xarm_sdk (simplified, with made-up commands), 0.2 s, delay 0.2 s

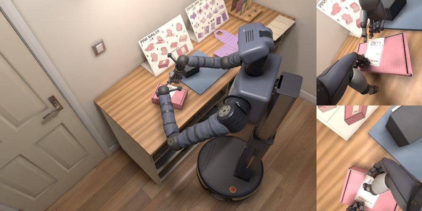R 566 -116 911, 36 70 -62, 2 -67 -74, 14, tips 15 27 125, 15 68 126, 7 44 75, -10 41 66, -21 39 59. L 525 23 906, -7 9 -99, -63 77 11, 71, tips 15 -4 124, 21 -90 125, 4 -90 125, -13 -91 121, -27 -92 108. Base. Camera 29 816 2184, 33 -47 -82, -89 -45 -11
right.set_servo_cartesian([566.2, -116.1, 911.3, -130.0, -14.7, -15.1])
right.set_gripper_position(126)
right.move_thumb(14.9, 26.9, 124.7)
right.move_index(14.9, 68.3, 125.6)
right.move_middle(6.7, 43.9, 74.7)
right.move_ring(-10.0, 40.6, 65.7)
right.move_little(-21.2, 39.2, 59.5)
left.set_servo_cartesian([524.7, 23.5, 906.2, 173.7, 0.3, -141.0])
left.set_gripper_position(630)
left.move_thumb(14.9, -3.5, 124.3)
left.move_index(21.0, -89.7, 125.3)
left.move_middle(3.6, -89.6, 125.1)
left.move_ring(-12.5, -91.0, 121.2)
left.move_little(-27.3, -92.2, 107.8)
base.move(0.0, 0.0, 0.0)

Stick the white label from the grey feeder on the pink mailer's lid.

right.set_servo_cartesian([559.6, -108.4, 916.4, -129.9, -14.6, -15.1])
right.set_gripper_position(109)
right.move_thumb(15.1, 26.8, 124.8)
right.move_index(14.8, 64.4, 124.5)
right.move_middle(6.6, 43.9, 74.7)
right.move_ring(-10.1, 40.7, 65.4)
right.move_little(-21.6, 39.3, 59.3)
left.set_servo_cartesian([524.4, 24.5, 903.4, 173.1, 0.2, -141.0])
left.set_gripper_position(638)
left.move_thumb(14.9, -3.6, 124.3)
left.move_index(21.1, -90.4, 125.4)
left.move_middle(3.2, -90.9, 125.5)
left.move_ring(-12.5, -91.2, 121.2)
left.move_little(-27.4, -91.9, 107.8)
